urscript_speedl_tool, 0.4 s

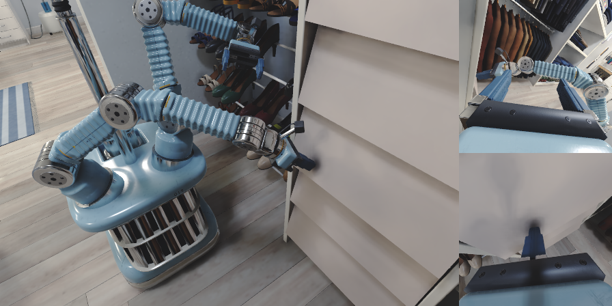R 177 563 568, 75 65 10, 16 -4 -99, 0. L 7 341 757, -6 9 -99, -94 -33 2, 94. Camera 575, -6 66 75, 100 9 0

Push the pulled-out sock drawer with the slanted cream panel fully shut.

speedl(in_tool([0.027, -0.015, 0.030, 0.01, 0.05, -0.03]), a=5) # right
rq_move(254) # right
speedl(in_tool([0.000, 0.000, 0.000, 0.00, 0.00, 0.00]), a=5) # left
rq_move(0) # left
